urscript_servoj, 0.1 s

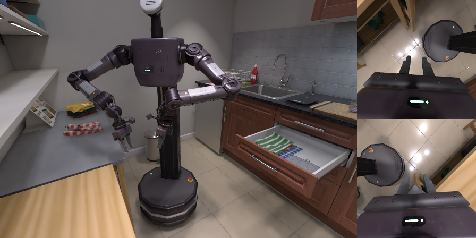R joints 54 46 -85 108 -58 -22 49, 393 -82 855, 7 31 -95, 100 -1 7, 37. L joints 46 44 -73 113 -74 -26 55, 354 86 875, 0 -24 -97, -100 1 0, 30. Torso joints 813. Base. Camera 1110 362 1356, -90 -21 -39, -22 98 -2
servoj([0.9463, 0.7994, -1.4801, 1.8780, -1.0069, -0.3866, 0.8473]) # right
rq_move(170) # right
servoj([0.8076, 0.7689, -1.2676, 1.9678, -1.2882, -0.4611, 0.9677]) # left
rq_move(186) # left
set_torso([0.813])
set_base([0.000, 0.000, 0.0000])

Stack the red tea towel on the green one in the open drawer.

servoj([0.9456, 0.8012, -1.4802, 1.8813, -1.0057, -0.3882, 0.8475]) # right
servoj([0.8072, 0.7696, -1.2680, 1.9707, -1.2886, -0.4633, 0.9699]) # left
set_base([-0.015, -0.037, -0.1207])
